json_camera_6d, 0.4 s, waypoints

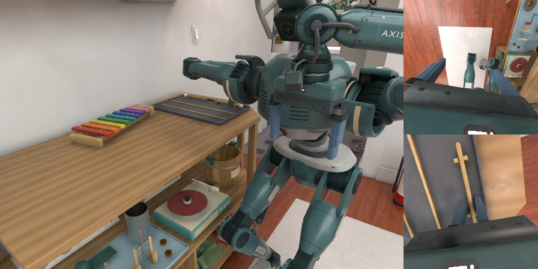R 167 -179 1484, -21 80 56, 62 -33 71, 21. L 192 13 509, 4 91 41, -65 -29 70, 110. Base. Camera 476, -4 -91 -41
{"right": {"position": [0.167, -0.179, 1.484], "rotation": [-0.755, -0.496, 0.429, 0.621, -0.329, 0.712], "gripper": 0.021}, "left": {"position": [0.192, 0.013, 0.509], "rotation": [-0.760, 0.291, -0.581, -0.649, -0.286, 0.705], "gripper": 0.110}, "base": [0.000, 0.000, 0.000]}

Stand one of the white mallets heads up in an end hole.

{"right": {"position": [0.167, -0.175, 1.487], "rotation": [-0.755, -0.496, 0.429, 0.621, -0.330, 0.711], "gripper": 0.000}, "left": {"position": [0.192, 0.013, 0.509], "rotation": [-0.760, 0.291, -0.581, -0.649, -0.286, 0.705], "gripper": 0.110}, "base": [0.000, 0.000, 0.000]}
